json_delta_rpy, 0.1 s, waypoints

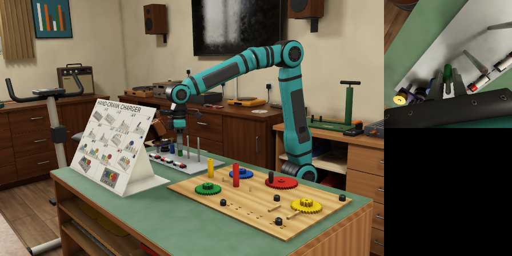R 659 -158 50, 1 0 -100, 50 87 0, 18. Camera 1467 1043 446, -58 -79 -22, -80 60 -4

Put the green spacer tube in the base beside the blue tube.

{"arm": {"position": {"x": 0.0, "y": 0.1, "z": -1.2}, "rotation": {"roll": 0.1, "pitch": 0.1, "yaw": -0.4}, "grip": 0.26}}
